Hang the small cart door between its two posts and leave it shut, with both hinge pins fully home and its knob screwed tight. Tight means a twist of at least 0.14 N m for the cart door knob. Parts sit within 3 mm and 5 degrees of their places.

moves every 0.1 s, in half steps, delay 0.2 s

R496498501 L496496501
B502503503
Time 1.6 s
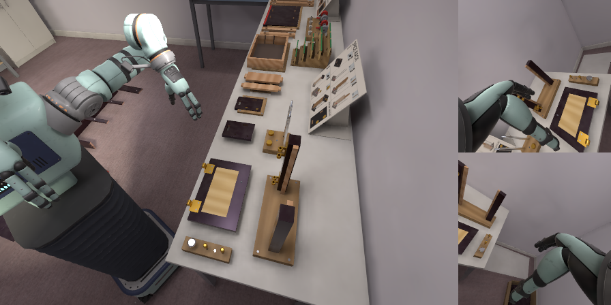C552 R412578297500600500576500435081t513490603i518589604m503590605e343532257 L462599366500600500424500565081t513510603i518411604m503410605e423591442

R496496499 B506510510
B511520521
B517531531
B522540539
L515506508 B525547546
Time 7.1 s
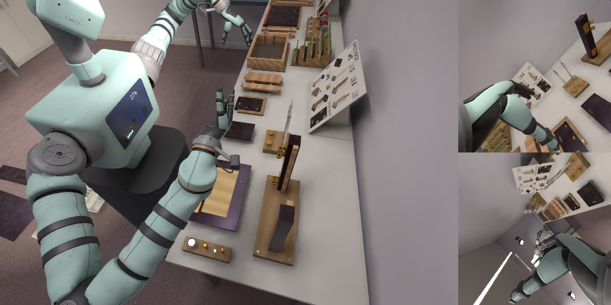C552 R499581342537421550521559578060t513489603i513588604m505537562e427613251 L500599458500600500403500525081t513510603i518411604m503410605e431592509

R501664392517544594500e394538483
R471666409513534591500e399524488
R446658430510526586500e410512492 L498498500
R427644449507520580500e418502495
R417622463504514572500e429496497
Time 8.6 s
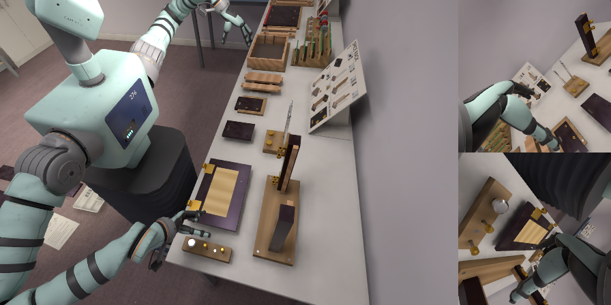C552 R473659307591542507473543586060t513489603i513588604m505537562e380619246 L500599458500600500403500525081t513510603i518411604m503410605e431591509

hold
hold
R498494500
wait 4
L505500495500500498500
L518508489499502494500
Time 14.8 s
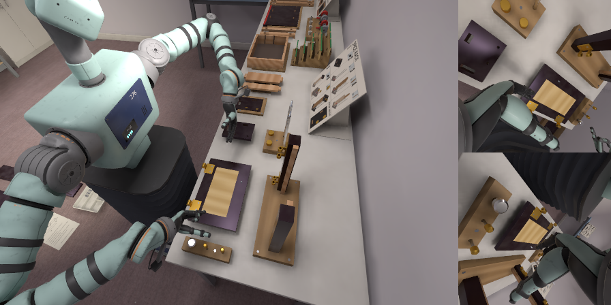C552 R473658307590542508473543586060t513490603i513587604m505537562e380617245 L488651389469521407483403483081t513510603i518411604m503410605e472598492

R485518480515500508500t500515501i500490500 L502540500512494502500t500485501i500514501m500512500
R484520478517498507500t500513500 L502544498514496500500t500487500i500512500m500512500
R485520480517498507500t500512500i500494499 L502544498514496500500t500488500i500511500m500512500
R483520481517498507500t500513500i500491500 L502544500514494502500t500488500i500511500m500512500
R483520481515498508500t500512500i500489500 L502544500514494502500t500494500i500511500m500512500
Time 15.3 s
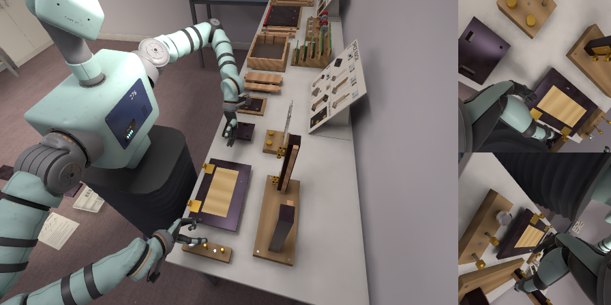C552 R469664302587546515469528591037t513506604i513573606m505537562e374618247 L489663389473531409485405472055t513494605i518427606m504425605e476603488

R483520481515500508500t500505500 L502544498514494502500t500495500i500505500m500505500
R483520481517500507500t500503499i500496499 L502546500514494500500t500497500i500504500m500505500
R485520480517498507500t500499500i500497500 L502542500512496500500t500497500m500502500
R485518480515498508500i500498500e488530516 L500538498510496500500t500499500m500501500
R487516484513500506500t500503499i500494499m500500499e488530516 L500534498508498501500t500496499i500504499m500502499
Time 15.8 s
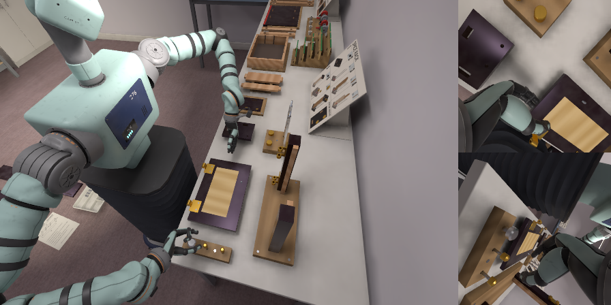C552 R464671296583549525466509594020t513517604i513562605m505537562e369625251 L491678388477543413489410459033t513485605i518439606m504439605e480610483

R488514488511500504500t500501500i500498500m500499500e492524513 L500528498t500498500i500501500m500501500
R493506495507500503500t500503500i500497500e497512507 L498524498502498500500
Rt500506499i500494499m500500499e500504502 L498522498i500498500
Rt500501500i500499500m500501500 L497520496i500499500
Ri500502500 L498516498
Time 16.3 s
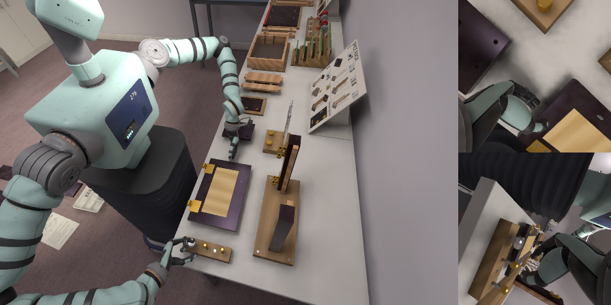C552 R462674293581550530466500594016t513519604i513558605m505536562e367630254 L491686387478546414490411455030t513482604i518440605m504440605e482615479

Rm500500501
hold
hold
hold
hold
hold
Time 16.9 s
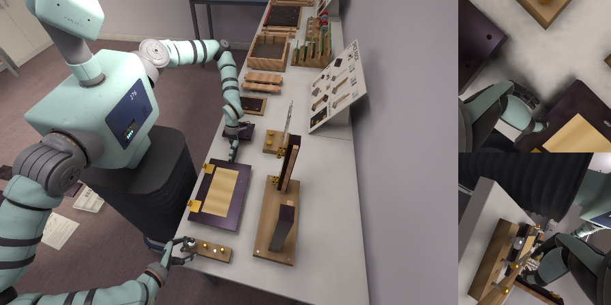C552 R462674293581550530466500594016t513519604i513559605m505537562e367630254 L491689387478546414490411455030t513482605i518439605m504440605e482616479

hold
L497498494
L495498485
L493498479
L492498477
L492496475
L492496475
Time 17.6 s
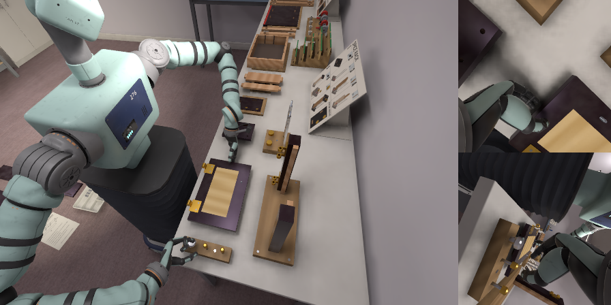C552 R462674293581550530466500594016t513519604i513559605m505537562e367630253 L490689382478546414490411455030t513482605i518439605m504440605e484618475

L493498479
L494498485
L497498492
hold
hold
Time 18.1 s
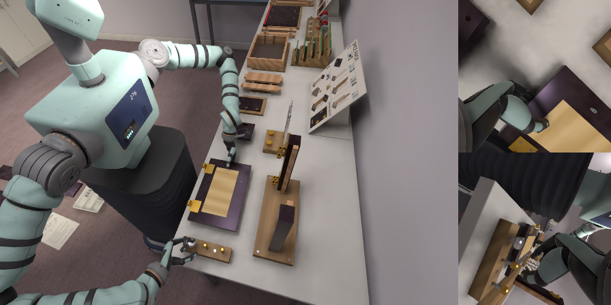C552 R462674293581550530466500594016t513519604i513559605m505537562e367630253 L488689377478546414490411455030t513482605i518439605m504440605e485621472

Lt500497500i500503500m500503500
Lt500495500i500505500m500505500
Lt500495500i500505500m500505500
Lt500495500i500501500m500505500
L498496500t500495500i500499500m500500499
hold
Lt500495500m500499500
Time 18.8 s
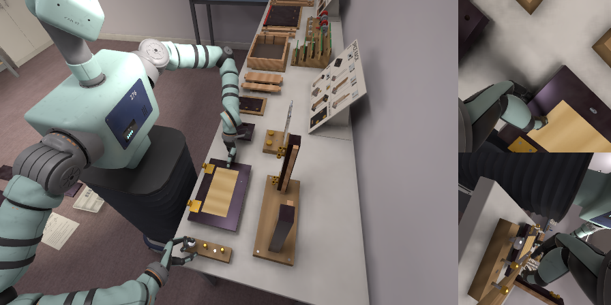C552 R462674293581550530466500594016t513519604i513559605m505537562e367630254 L488689377478546414490411455021t513477605i518442606m504444606e485621472

Lt500495500
hold
Lt500495500
Lt500496498i500505499m500503499
Lt501488496i500510498m500506498
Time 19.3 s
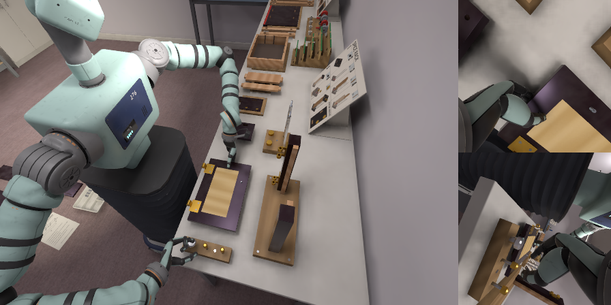C552 R462674293581550530466500594016t513519604i513559605m505537562e367630254 L488689377478546414490411455016t513470605i518442605m504443606e485621471

Lt502481492i499515496m500508497
Lt502480491i499514496m500508497
L498494502t502480491m500508497
L498484500
L497474496
L497464492t502481492
L496456490e513472492
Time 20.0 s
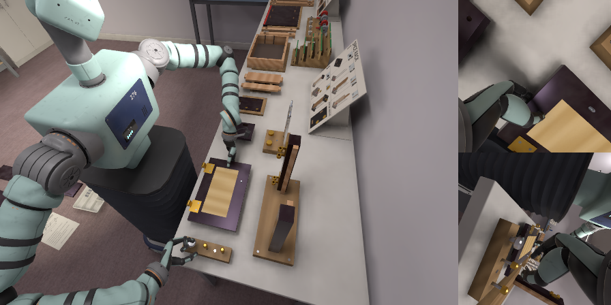C552 R462674293581550530466500594016t513519604i513559605m505537562e367630253 L488685376478546414490411455011t513468604i517444605m503444605e486619472

L496446486
L493438481502500500500
L492432475504502499500
L491426469508502497500
L488424463517500495500
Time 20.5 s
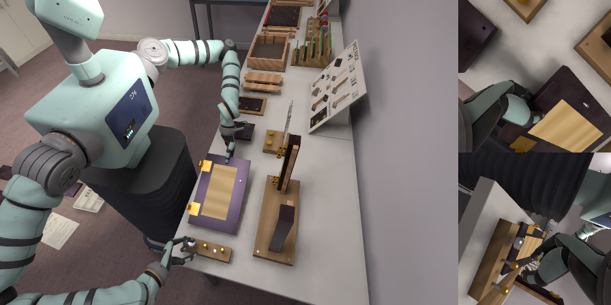C552 R462674293581550530466500594016t513519604i513559605m505537562e367630254 L487672372478548415489412453010t513467603i517445605m503444605e490611469

L487426459525500494500
L488430453529500493500
L488432449531500493500
L485436446533500493500
L483440444533500493500
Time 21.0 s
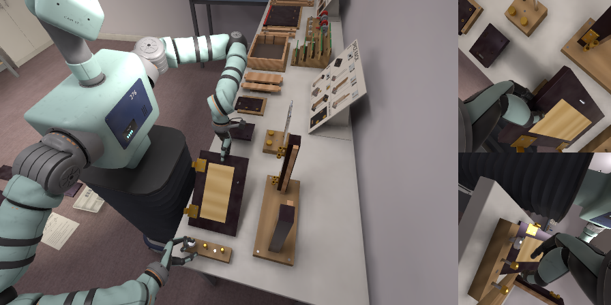C552 R462674293581550530466500594016t513519604i513559605m505537562e367630254 L484652359483571431484429431010t513467603i517445605m503444605e500595446

L483444442533500491500
L482448438533502491500
L481452434533500493500
L483456434531500491500
L486456439531506489500
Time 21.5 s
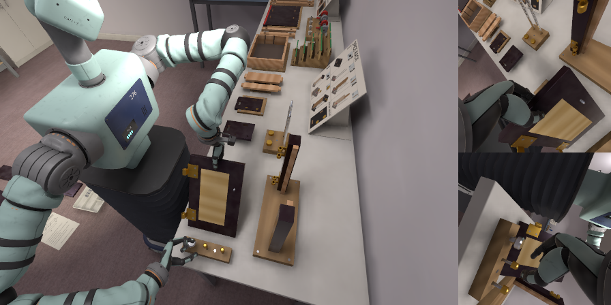C552 R462674293581550530466500594016t513519604i513559605m505537562e367630254 L480640343488589456479454414010t513467603i517445605m503444605e496577411

L491454447529510489500
R497496505 L502448465521518491500
L512444486515526492500
L518450497511530492500
L520458501511532492500
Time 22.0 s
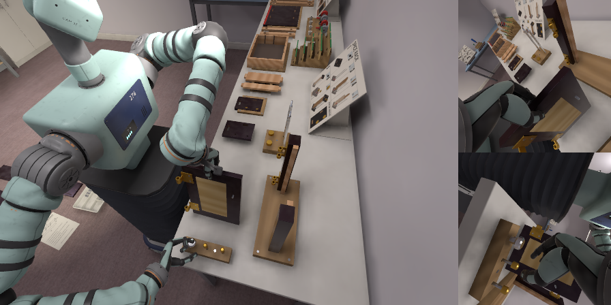C552 R462675293581550530466500594016t513519604i513559605m505537562e367630254 L480628331493598480463479409010t514467604i517445605m503445605e481562390

L522466500511532492500
L520474497511532490500t500483493
L518478497513532490500e484492488
L516480497513532492500e495502493
L514482500509526494500e499504496
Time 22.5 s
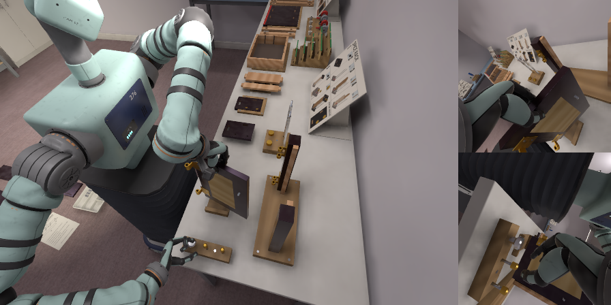C552 R462674293581550530466500594016t513519604i513559605m505537562e367630254 L486621331496600494436493423010t514468604i517445605m503445605e474556387

L512486500507520495500e500502498
L507490503503512495500
hold
hold
hold
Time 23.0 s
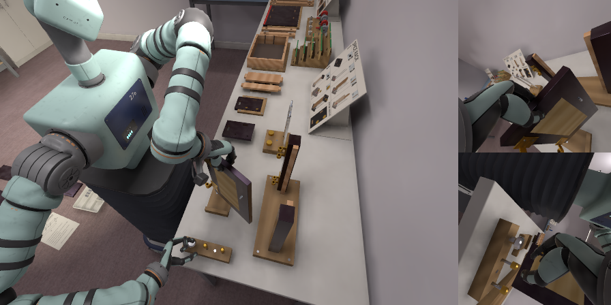C552 R462674293581550530466500594016t513519604i513559605m505537562e367630254 L489619330500600500424500434010t513468604i517445605m503445605e475556387

hold
hold
L497494505
L497494507
hold
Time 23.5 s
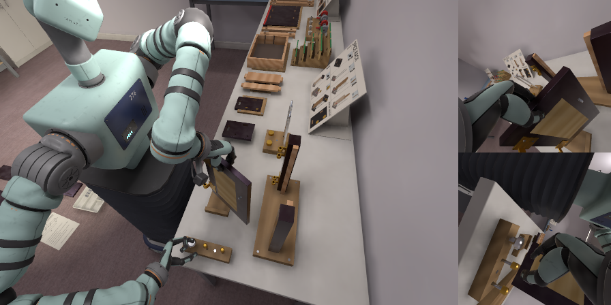C552 R462674293581550530466500594016t513519604i513559605m505537562e367630254 L489619330500600500425500434010t513468604i517445605m503445605e475556387

hold
hold
R505504505 L502494502500510500500
R511514508 L509494503500520500500
R518520509 L512494502500528500500t500483492m501507497
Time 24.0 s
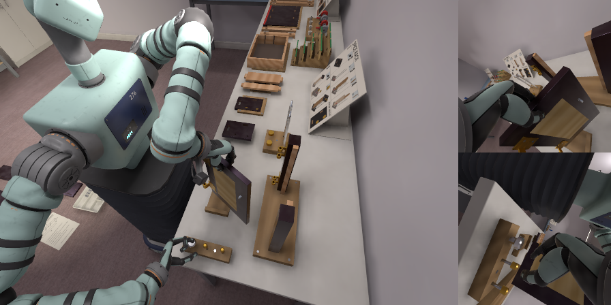C552 R462675293581550530466500594016t513519604i513559605m505537562e367630254 L489619330499600500423500437010t513468604i517445605m503445605e475556387

R520522511 L514494502500534500500
R518518511 L514494502500536500500
R516510510 L514492502500536498500
R511506506 L514492502498534498500
R507502505t500502500i500498500 L514494502498534500500
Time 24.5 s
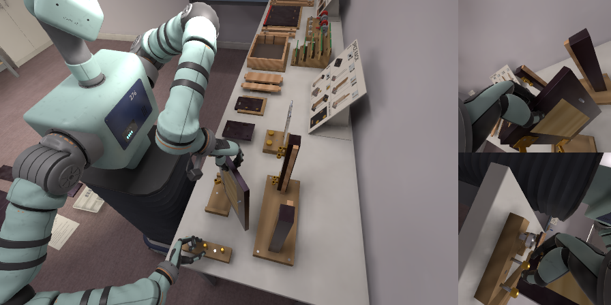C552 R468681295581550530466499594016t513519604i513559605m505537562e372636255 L494620330500600500407500464010t513468604i517445605m504445605e479555393

R503500506t500504500i500496500 L516496501500536500500
L516494501500536500500
Rt500504500i500496500 L517494503500534500500
Rt500503500i500496500 L517496505498534498500e526516534
Rt500503500i500496500 L517498505498536500500e526518534
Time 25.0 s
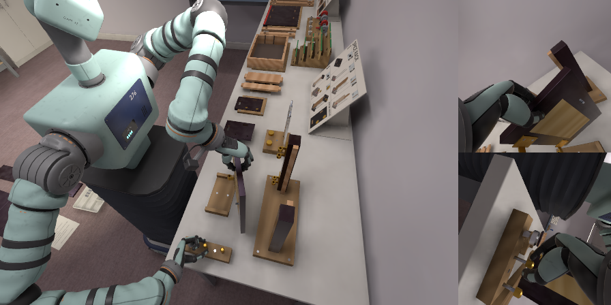C552 R469682296581550530466500594011t513523604i513555605m505537562e374637256 L499620329499600500400499497010t513468604i517445605m504445605e484555401

Rt500503500i500496500 L519498505500536500500
Rt500503500i500495500 L519498505500536500500
Rt500503500i500495500 L519498507500534500500
Rt500501500i500498500 L522500509498534498500
Rt500503499i500496498 L522500509498534498500
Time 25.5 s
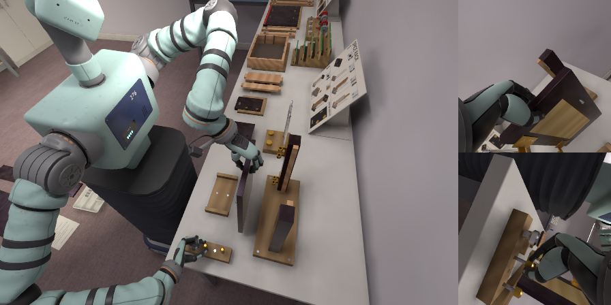C552 R469682296581550530466500594005t513526604i513550606m505537562e374637256 L505621330499600501405499531010t513468604i517445605m504445605e490560410

Rt500508498i501492497m500500498 L520500509500534500500
R498496502t501512496i502489495m500500497 L517500507500530500500
R498488502i502490496 L513498506498524500500
R496480503t501512496i502490496m500500497 L509496507498520500500
R496472503m500500497 L507496507500514500500
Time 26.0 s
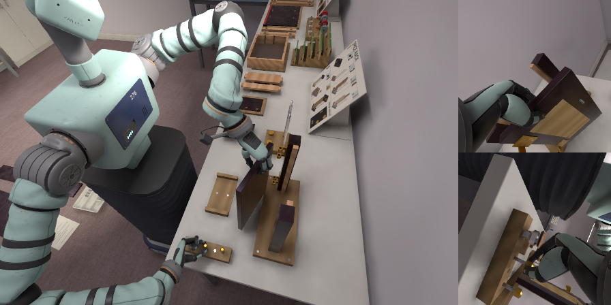C552 R469681296581550530466500594003t513527604i514548605m505537560e374637255 L511623331500600500418500557010t513468603i517445605m504445605e495565419

R498466502 L505496505500510500500
R498466502m500500497 L501494504500506500500
R498468502
R498470502
R498476502m500500498e504482489
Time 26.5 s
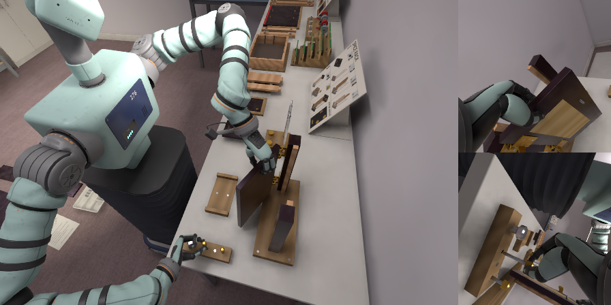C552 R469673296581550530466500594003t513528604i514548605m505537556e373633253 L512623332499600500423499564010t512468603i517445605m504445605e495566421

R498486502e505488493
R498492502500498500500
Rm500501498
hold
L498494502t501484493m500508496
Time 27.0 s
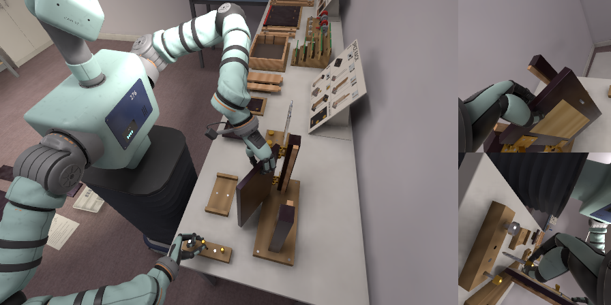C552 R469670296581550530465500594003t513528604i514548605m505538553e373630252 L512623332499600500423499564010t512468603i517445605m504445605e495566421

L500494500
L504496497
L508498497
L508498499
L506496501
L506494501
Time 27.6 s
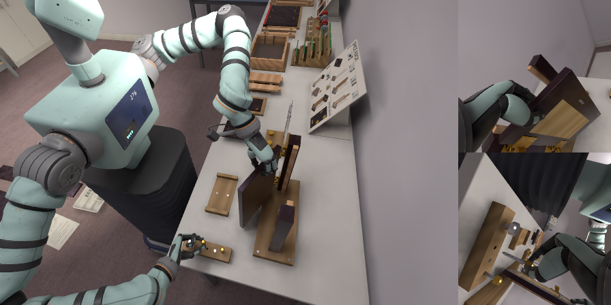C552 R469670296581550530465500594003t513528604i514549605m505538553e373630252 L514624330499600500423499564010t513468604i517445605m504445605e496567420

L504494501
L503494504
L505494503
L506492501
L506492501
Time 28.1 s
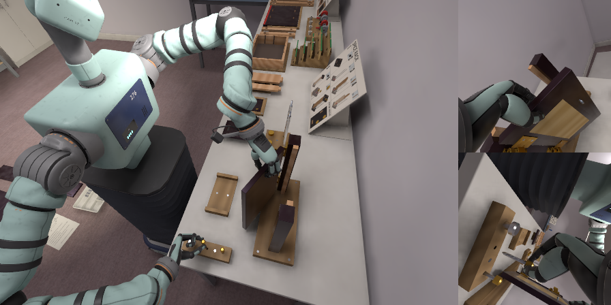C552 R469670296581550530465500594003t513528604i514549605m505538553e373630252 L516625330499600500423499564010t512468604i517446605m504445605e496568419

L507492503t502484494i500510497
L507492503
L507492503
Lm500507498
Rt502511497i501490497
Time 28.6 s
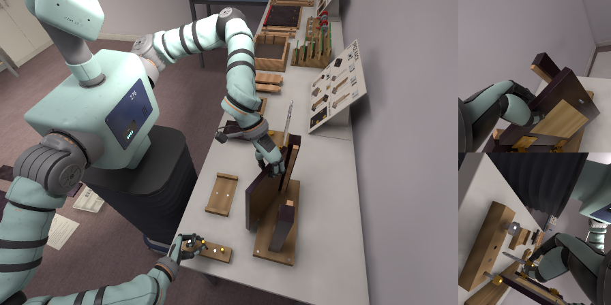C552 R469670296581550530465500594003t513528604i514549605m505538553e373630252 L518625330499600500423499564010t513468604i517445605m504446604e496569419

hold
hold
R514490524500504498500 L502492502498494500500
R534482545500510500500 L510492500498488500500
R550476561500512500500 L516494499500484500500
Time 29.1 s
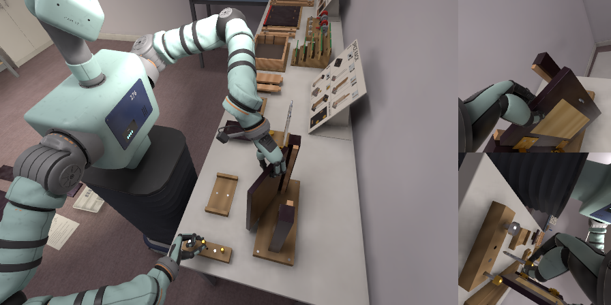C552 R470670296581550530466500594003t514528604i513549605m505538553e374631252 L519624330499600500423499564010t513468604i517445605m504445605e496569419

R558472572500514500500 L518494497500480500500
R561470577502516500500 L518494497500476500500
R563470579502516500500 L518494497500476500500
R564470581502514500500 L518494499500478500500
R562468581502514500500 L518494499500478500500
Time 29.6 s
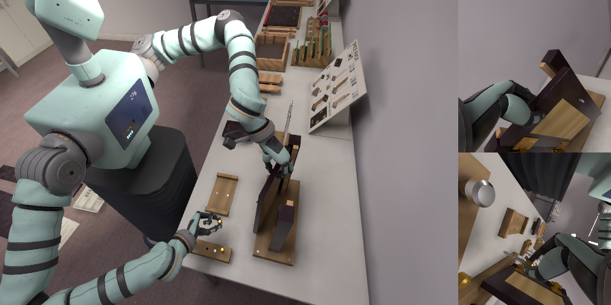C552 R485665314584550519478499598003t514528604i513549605m505538553e393633251 L524624328498600500412499548010t513468604i518445605m504446605e495568413

R562468581500516500500e584552545 L516492501500478498500
R562468581500516500500e582568566 L514492500500480498500
R563468579502516500500e581564578 L512494500500484500500
R563470579502516500500 L506494499500488500500
R565470579500516500500
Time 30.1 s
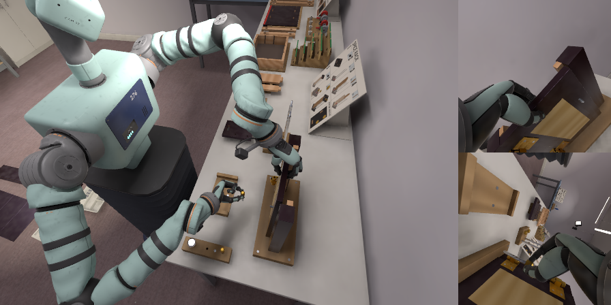C552 R504657335586550508492498600003t514528604i513549605m505538553e417646264 L529624327498600500405498530010t513468604i518445605m504446605e493568407

R564474573500516500500
R555484552502512500500 L498492502
R543496529500506500500
R537502514
R534504507
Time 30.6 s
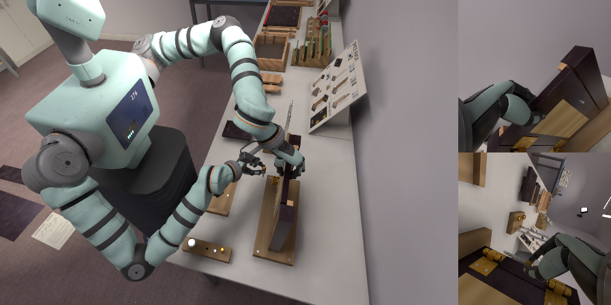C552 R521652351586550498504497600003t514528604i513549605m505538553e434651282 L530624327498600500403498526010t513469604i518446605m504446605e492568406

R527506504
R521504503
R511500502
hold
hold
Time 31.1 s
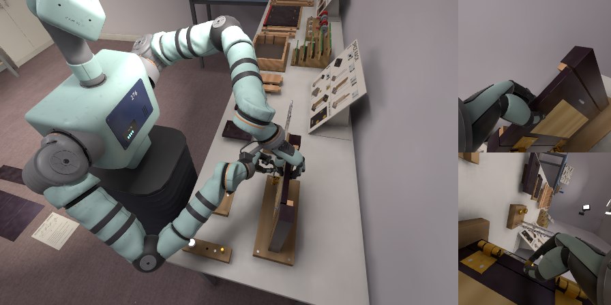C552 R529654352586550498504497600003t514528604i513549605m505538553e439649284 L530624327498600500403498526010t513469604i518446605m504446605e492568406

R498498498496500501500t500511496i502489496
R497500496494500501500
R496502499496500501500e499504504
R496504501
R498504502
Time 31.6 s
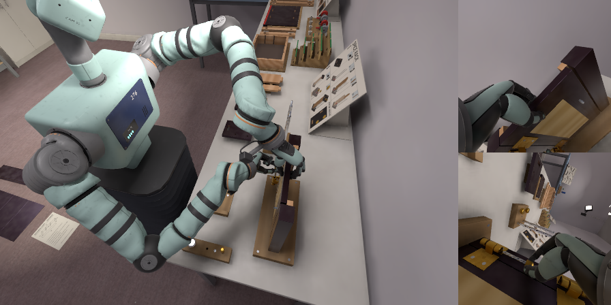C552 R529655352586551496504500600003t513528604i513549605m505538553e439649284 L530624327498600500403498526010t513469604i518446605m504446605e492568406

R498504502
R496508503
R496512503
R498514502
R498514500
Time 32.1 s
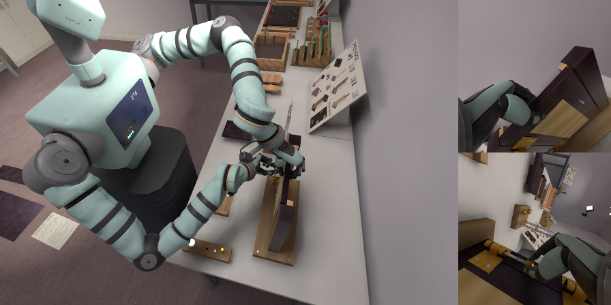C552 R529658352586551496504500600003t513528604i514549605m505538553e438651285 L530624327498600500403498526010t513469604i518446605m504446605e492568406

R496516501
R496520503
R498522502
R498522500
R498520500
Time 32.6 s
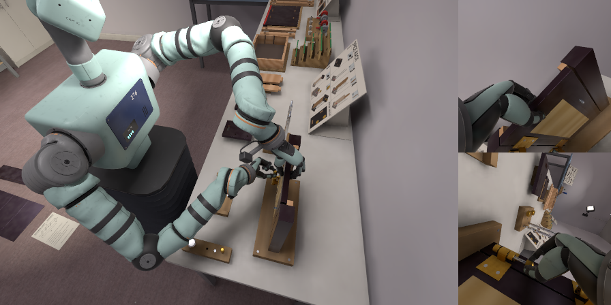C552 R529664352586551496504500600003t513528604i513549605m505538553e436652286 L530624327498600500403498526010t513469604i518446605m504446605e492568406

R498518502
R496516503
R496510501
hold
R498500500498500500500
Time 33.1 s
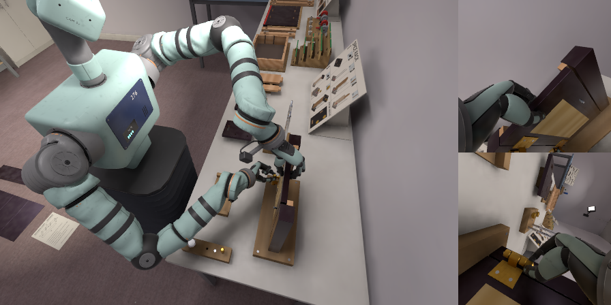C552 R529669352586551496504500600003t513529604i513549605m505538553e435654286 L530624327498600500403498526010t513469604i518446605m504446605e492568406

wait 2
L498496502
Rt502508498i502491497 L498500502t500487495i500507498m500505498
Rt501503499i501497499 L498500502t500495498i500502499m500502499
Rt500499500i500501500 Lt500501500i500499500m500499500
Rt500498500 Lt500501500i500499500m500499500
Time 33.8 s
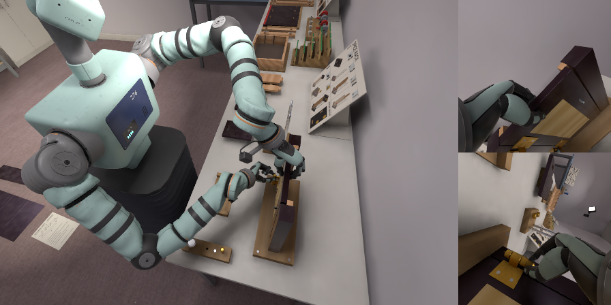C552 R529669352586551496504500600003t512529604i514550605m505538553e435654286 L530625327498600500403499526010t513469604i518446605m504446605e492569406

Rt500498500i499501500 Lt500502500i500498500m500498500
Rt500497500i499502500 Lt500502500i500497500m500497500
Rt500494500i499507499m500500501 Lt500507500i500494500m500494500
Rt501493500i500509499m500500502 Lt499514500i500490500m500491500
Ri500506500m500499506 Li500493500m500494500
